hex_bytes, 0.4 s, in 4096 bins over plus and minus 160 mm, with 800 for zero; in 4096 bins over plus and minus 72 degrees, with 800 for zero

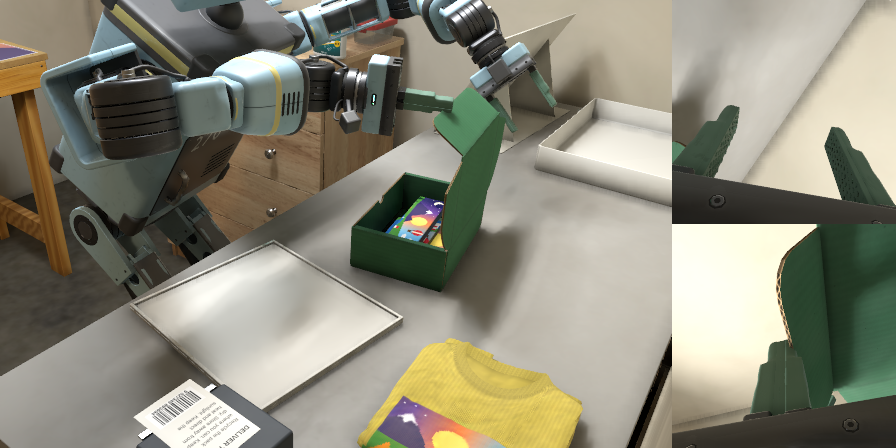R 175 312 927, 98 6 -18, -5 100 2, 0. L 379 396 1138, 56 68 -47, 72 -68 -15, 72. Base. Camera 591, 1 49 87, 100 -3 0

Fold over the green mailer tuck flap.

80FA6B798800800800FFF800800800800800800577800800800
